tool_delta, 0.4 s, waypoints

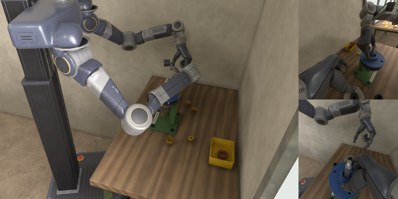R 99 623 954, -47 87 15, 29 0 96, 34, tips 15 13 125, 15 79 125, 7 45 63, -10 43 56, -22 42 50. L 163 595 1105, -36 87 -33, -68 0 73, 38, tips 15 -10 125, 15 -83 125, 6 -43 74, -10 -40 66, -21 -40 59. Base. Camera 821, 1 58 81, 100 -2 0

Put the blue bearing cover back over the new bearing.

R498500502500500500485t504530494i503470493m500500500r500499500l500500500 L500500500500500500499t500500500i500500500m500500500r500500500l500500499 B500500500
